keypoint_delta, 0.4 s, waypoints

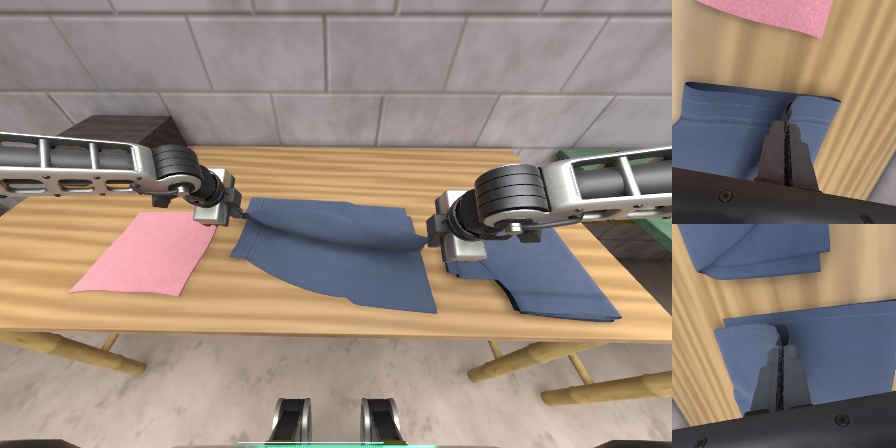R 200 362 280, 1 91 40, -2 40 -91, 3. L -244 389 388, 1 89 45, 2 -45 89, 3. Base. Head 0 48. Camera 1277, 0 74 67, 100 0 0

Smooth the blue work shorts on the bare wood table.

R499535456499498502499496511 L499521471500495506500492515 B500500500
